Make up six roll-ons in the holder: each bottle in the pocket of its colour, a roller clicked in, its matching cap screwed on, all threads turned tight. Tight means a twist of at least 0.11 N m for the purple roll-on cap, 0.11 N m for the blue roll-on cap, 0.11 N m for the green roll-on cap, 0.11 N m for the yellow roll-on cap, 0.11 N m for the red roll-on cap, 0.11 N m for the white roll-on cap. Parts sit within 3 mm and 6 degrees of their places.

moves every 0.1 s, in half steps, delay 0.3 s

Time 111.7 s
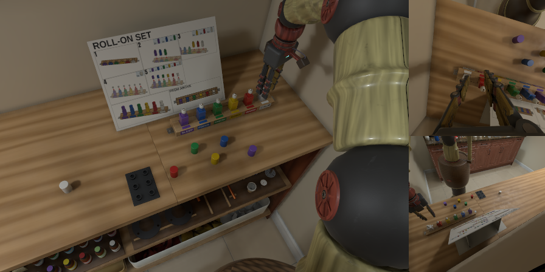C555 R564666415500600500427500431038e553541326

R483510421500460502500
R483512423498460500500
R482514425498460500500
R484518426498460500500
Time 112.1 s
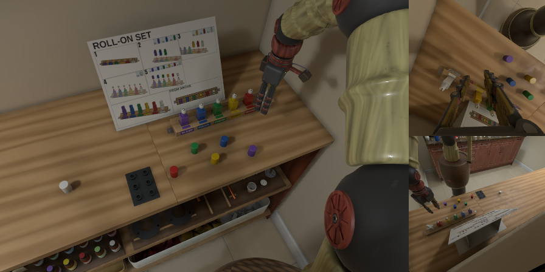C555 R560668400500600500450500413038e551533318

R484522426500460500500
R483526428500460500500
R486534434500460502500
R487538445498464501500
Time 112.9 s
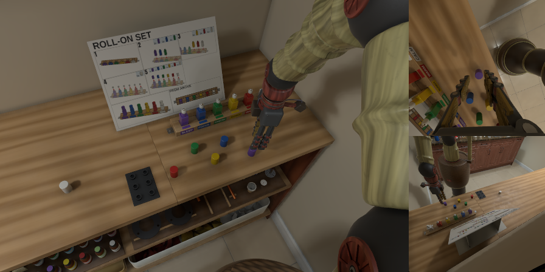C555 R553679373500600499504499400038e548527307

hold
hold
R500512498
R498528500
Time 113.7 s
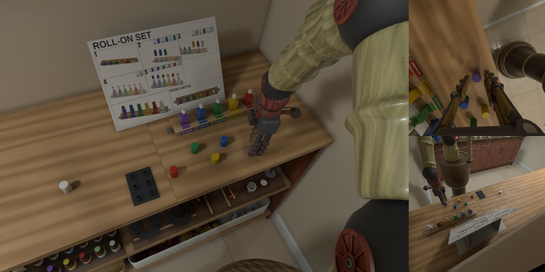C555 R552687372500600499509499400038e547531310

hold
hold
hold
hold
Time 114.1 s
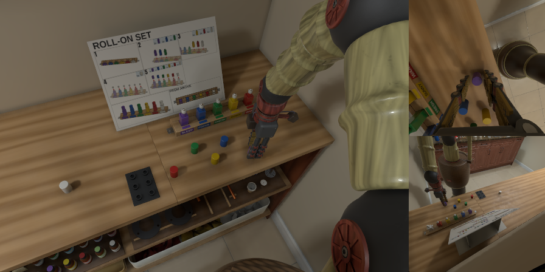C555 R552691372500600499509499400034e547534313

hold
hold
R498482500500496500500
R491468502500490500500
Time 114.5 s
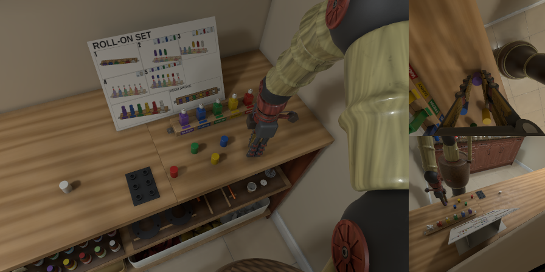C555 R552691372500600499509499400024e547534313

R472454511500478500500
R452452517500466500500
R438452525500460500500
R435456529500460500500
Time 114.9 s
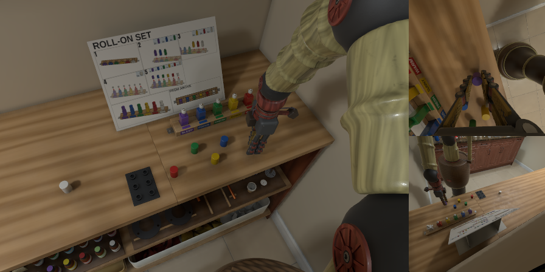C555 R551687373500600499514499401023e547532311

R433460528500460502500
R433462526500460502500
R433462528501460502500
R433462526501460502500
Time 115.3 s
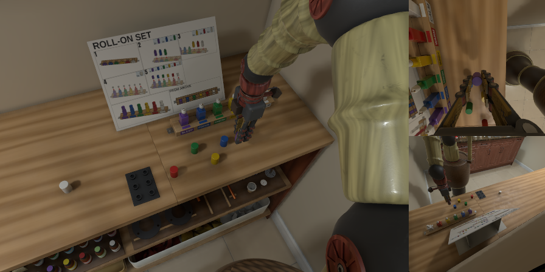C555 R538678378501600499541499409023e540529309

R431464528501460502500
R431464528500460502500
R431468528500460502500
R430466530500460500500
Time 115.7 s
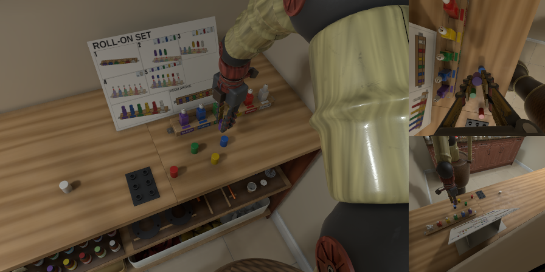C555 R524670385500600499565499424023e534528309

R431470528502460500500
R429472529501460502500
R431480526500462502500
R440488526500466502500
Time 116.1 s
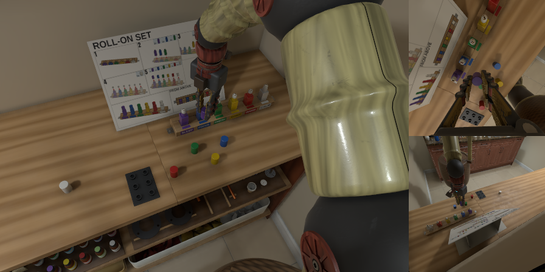C555 R511665390501600499582499443023e527528311

R461502517501474502500
R482512506501484502500
R496510499
hold
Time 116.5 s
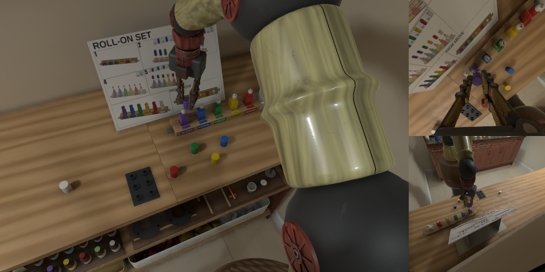C555 R496662398500600499595499470023e521531314

hold
hold
R502506499
R502516500
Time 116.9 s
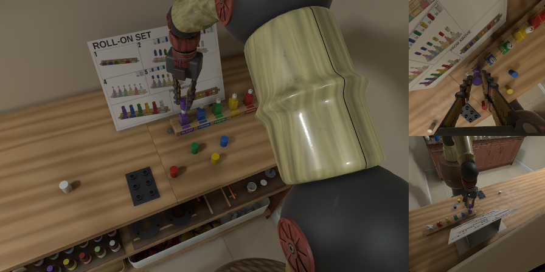C555 R494664398500600499597500474023e519533315

R502526499
R502528499
R501524496
R501518496
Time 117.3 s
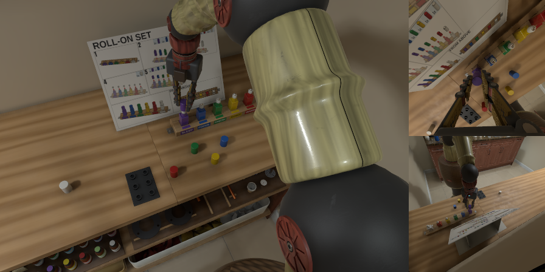C555 R494666399500600499597500474023e519534316

R501514496
R503510497
R503502497
hold
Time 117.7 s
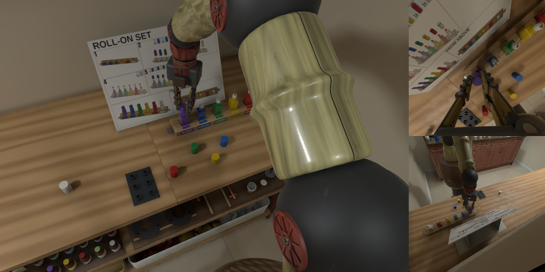C555 R495672398500600499597500474023e519537318

hold
R501504496500534498500
R501504496500570498500
R503504497500596500500
R503504497500606500500
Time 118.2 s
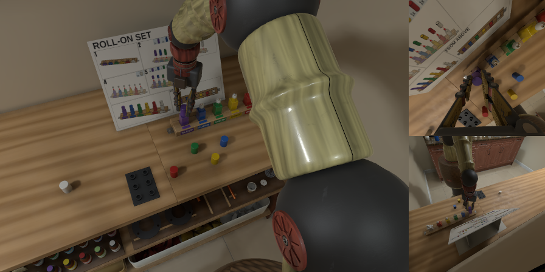C555 R495672398500600499597500474023e519538319

R503502497500614500500
R503502497500616500500
R503502497500616500500
R503502497500614500500
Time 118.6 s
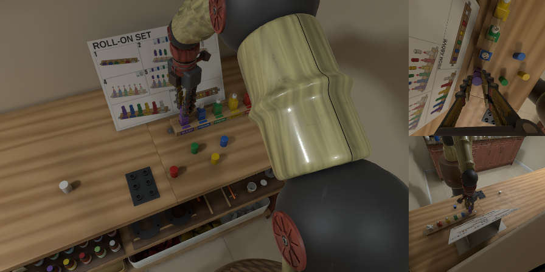C555 R494672399500600499572500431023e518538319

R501502496498614500500
R501502496498616500500
R501502496500616500500
R503502497500616500500
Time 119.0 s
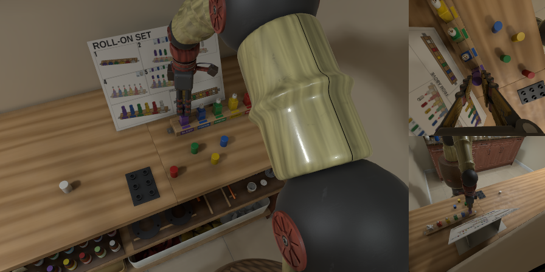C555 R495672399500600499490499401023e518538319

R503502497500616500500
R503502497500616500500
R501502496500614500500
R501502496500614500500
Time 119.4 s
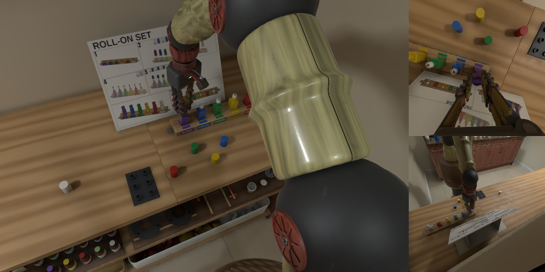C555 R495672399500600500420500440023e518538319

R503502497500616500500
R503502497500616502500
R503502497500616502500
R503502497500616500500
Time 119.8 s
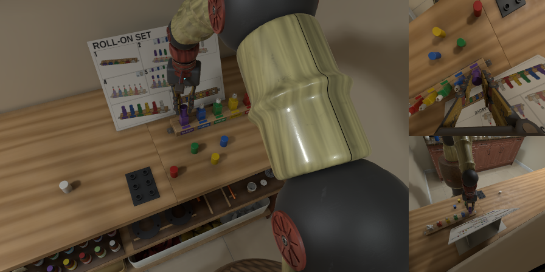C555 R494673399500600499401501516023e518538319

R501502496500616500500
R501502496500614500511
R503502497500604500500
R503502497500588500500
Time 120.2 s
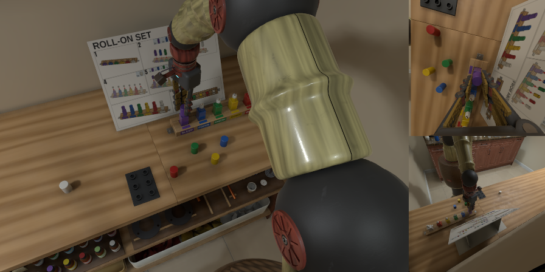C555 R495673399500600499445501583023e518538319

R503502497500554500500
R501498496500516500500
R501494496502470500500
R501494496502432500500
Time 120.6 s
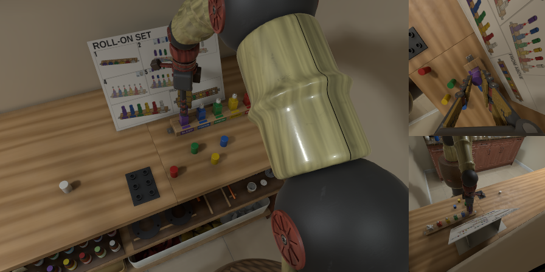C555 R494673399500600499507501600024e518538319

R501494496502406500500
R500496498500394500500
R500496498500388500500
R502498499500386500500
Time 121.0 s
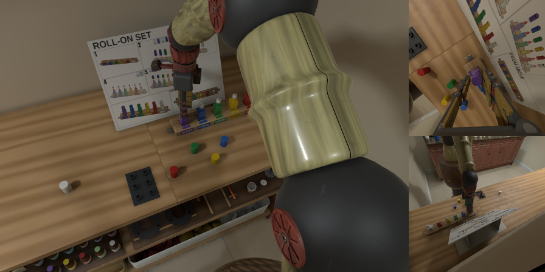C555 R495674398500600499508501600035e518538319

R502496499502386500500
R503496497502386500500
R501494496502386500500
R501496496500386500500
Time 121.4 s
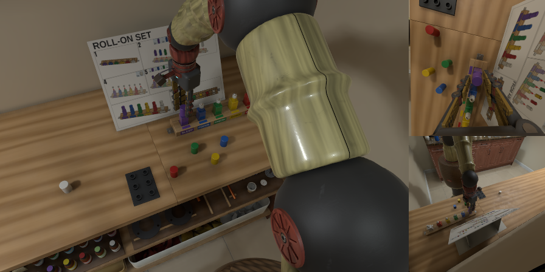C555 R495673399500600499429501571035e518538319

R500496498500386500500
R500498498500386500500
R500496498502386500500
R501496496502386500500
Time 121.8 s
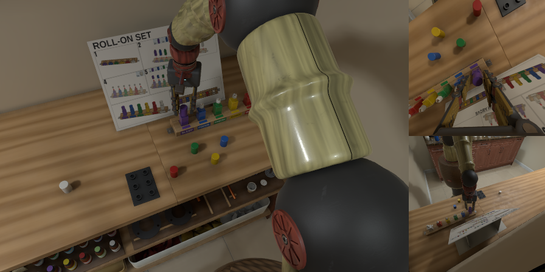C555 R495673398500600499400500497035e518538319

R501494496502386500500
R503496497500388500500
R502496499500388500500
R500498498502386500500
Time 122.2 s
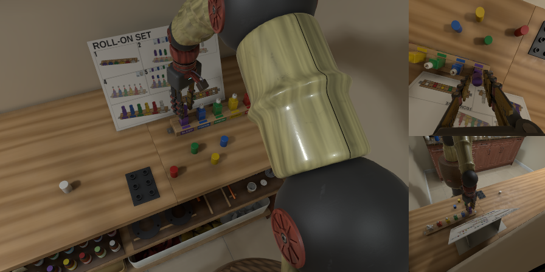C555 R494673399500600499427500432035e518538319

R500496498502386500500
R501496496502386500500
R501494496500386500500
R501496496500388500480
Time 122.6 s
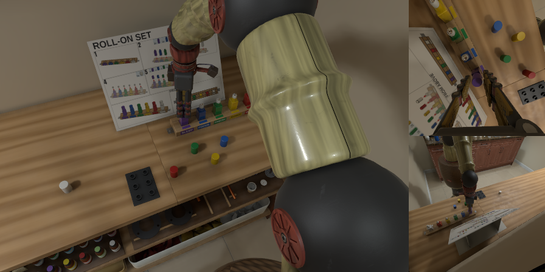C555 R495673399500600499509499400035e518538319

R500496498502398500500
R502496499502414500500
R503496497500448500500
R501496496500480500500
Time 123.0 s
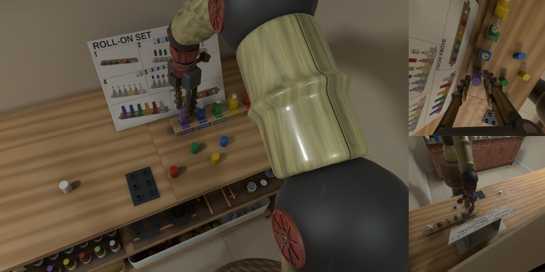C555 R495673398500600499572499431035e518538319

hold
hold
hold
R500496498500534500500
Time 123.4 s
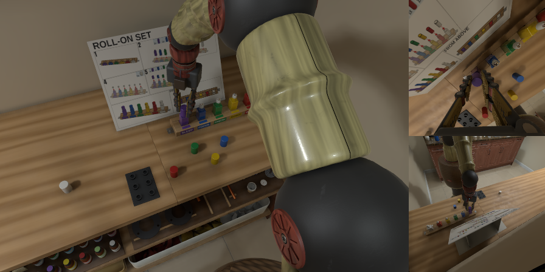C555 R495673398500600499597499475024e518538319

R502498499500570500500
R503498497500596500500
R503498497500606500500
R501498496500612500500
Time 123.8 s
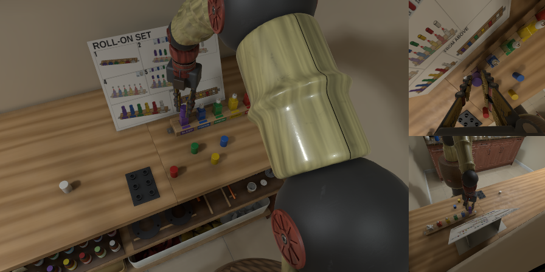C555 R495673398500600499596499473024e518538319

R500498498500614500500
R500498498500614500500
R502498499500614500500
R502498499500614500500
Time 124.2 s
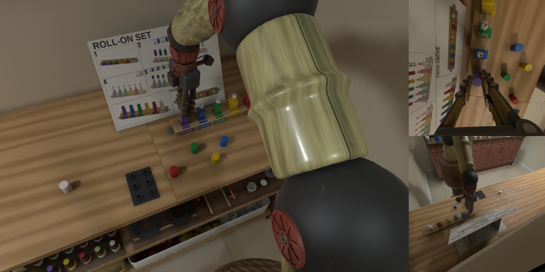C555 R495673398500600499548499412024e518538319

R502498499500614500500
R502496499500614498500
R503496497500614498500
R503498497500614498500
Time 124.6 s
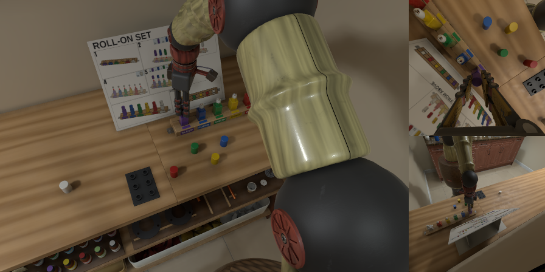C555 R494673398500600499469499405024e518538319

R503498497500614498500
R503498497499614498500
R502498499498614500500
R502498499500614500500
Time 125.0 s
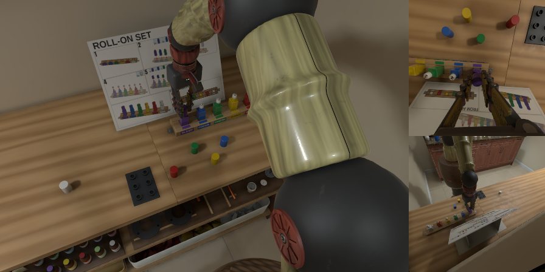C555 R494674398499600499409499458024e518538319

R503498497500612498500
R503498497500612498500
R503498497499614498500
R503498497498614500500
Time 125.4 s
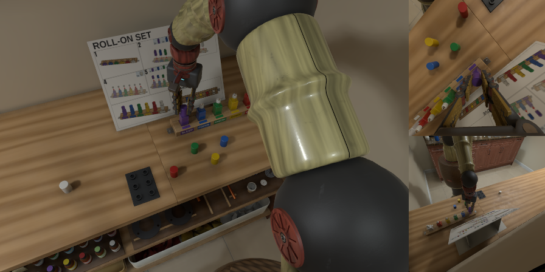C555 R494674399499600499407500537024e518538319

R503498497500612500510
R501498496500602498500
R501498496499588498500
R501498496498554500500
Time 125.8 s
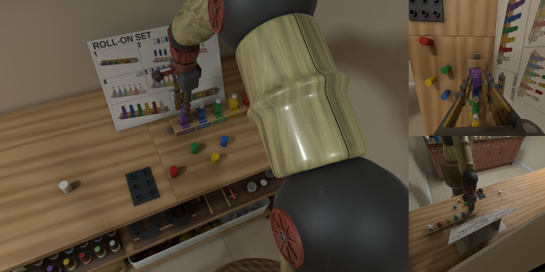C555 R494674399500600499463501593024e518538319

R503498497500514500500
R501494496502468500500
R501494496502432500500
R501494496500406500500
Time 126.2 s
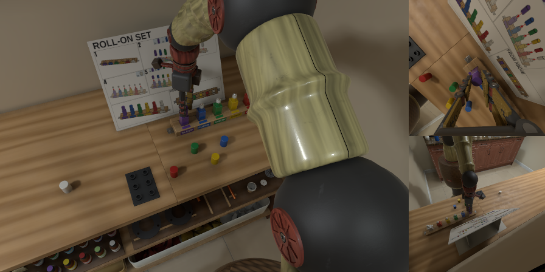C555 R495674398500600499522501597028e518538319

R500496498500394500500
R500496500502388500500
R500498498502386500500
R503496497502386500500
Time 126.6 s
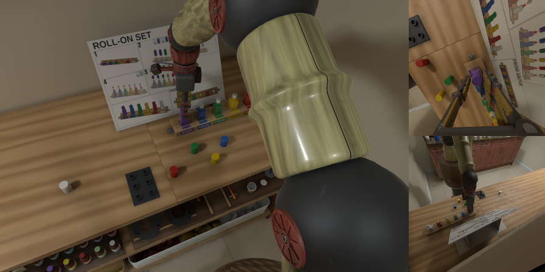C555 R495674398500600499482501598034e518538319

R503496497500386500500
R503496497500386500500
R500496498500386500500
R500496498502386500500
